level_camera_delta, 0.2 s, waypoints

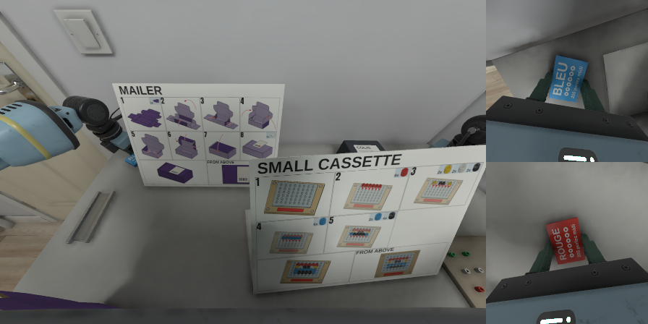R 622 435 328, 16 98 7, 47 -1 -89, 54. L -393 435 422, 10 98 16, 87 -1 -49, 54. Base. Camera 450, 0 75 67, 100 0 0

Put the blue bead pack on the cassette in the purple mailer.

R500495500500500500496 L500496500500500500497 B500500500
